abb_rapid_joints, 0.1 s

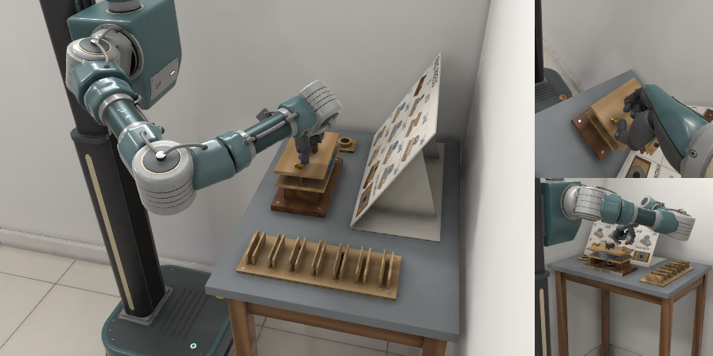R joints 71 41 -73 100 112 -75 -62, 452 -20 910, -3 6 -100, -42 90 7, 6, tips 18 32 107, 18 63 108, 6 44 74, -10 40 66, -22 39 60. Torso joints 652. Base. Camera 730 -985 1540, -29 77 -56, 95 32 -5
MoveAbsJ [70.6,40.5,-72.9,99.5,111.5,-75.4,-61.7], vmax, fine, tool0;
g_MoveTo 6.5;
Set_thumb [17.6,31.7,106.6];
Set_index [18.1,62.7,107.8];
Set_middle [6.3,43.7,74.1];
Set_ring [-9.7,40.4,66.0];
Set_little [-21.5,39.5,59.7];
Set_torso [652.1];
Set_base [0.0,0.0,0.0];

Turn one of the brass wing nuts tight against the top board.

MoveAbsJ [70.6,39.7,-72.8,98.1,112.3,-77.2,-64.3], vmax, fine, tool0;
g_MoveTo 6.7;
Set_thumb [17.6,31.8,106.6];
Set_index [17.5,62.2,107.9];
Set_middle [6.2,44.0,74.4];
Set_ring [-10.1,40.4,66.3];
Set_little [-21.1,39.7,59.9];
Set_base [-0.1,0.1,0.0];
